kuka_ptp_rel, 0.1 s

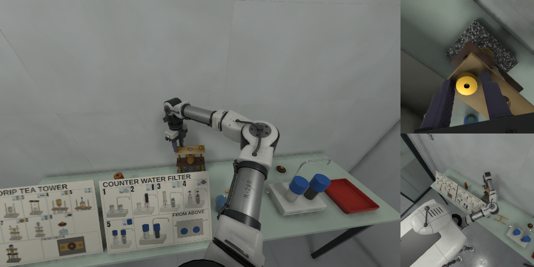R joints 31 107 -93 88 -73 88 -4, 782 127 248, -1 -1 -100, 86 -51 -1, 35. Torso joints 670. Base. Camera 258 2 700, 82 2 -57, 2 -100 0

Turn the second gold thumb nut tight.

PTP_REL {A1 0.13, A2 -0.84, A3 0.88, A4 0.07, A5 -0.76, A6 0.67, A7 -11.28}
